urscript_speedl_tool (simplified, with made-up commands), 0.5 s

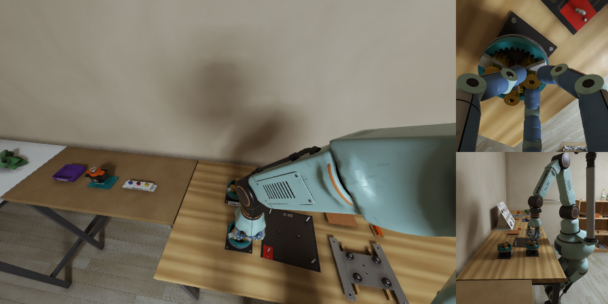R 64 569 222, 0 100 0, -2 0 -100, 15, tips 0 -15 147, 13 7 146, -14 9 147. Base. Camera 669, 0 68 74, 100 0 0

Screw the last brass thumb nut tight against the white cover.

speedl(in_tool([0.000, 0.001, 0.011, 0.00, 0.00, 0.00]), a=5)
rq_move(255)
set_thumb([0.000, 0.000, 0.000])
set_index([0.000, 0.000, 0.000])
set_middle([0.000, 0.000, 0.000])
set_base([0.000, 0.000, 0.000])
